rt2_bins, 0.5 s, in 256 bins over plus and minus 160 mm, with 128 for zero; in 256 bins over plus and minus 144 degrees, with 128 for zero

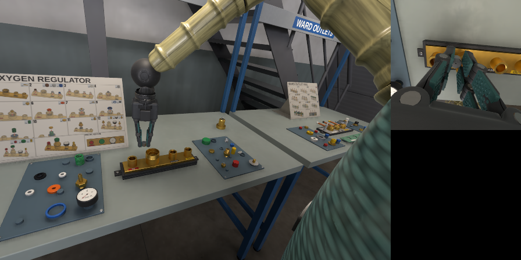R 700 22 995, 0 2 -100, -39 -92 -2, 16. Camera 181 255 1334, 66 -60 -45, -61 -78 14

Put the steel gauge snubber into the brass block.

0 97 61 126 128 128 128 235
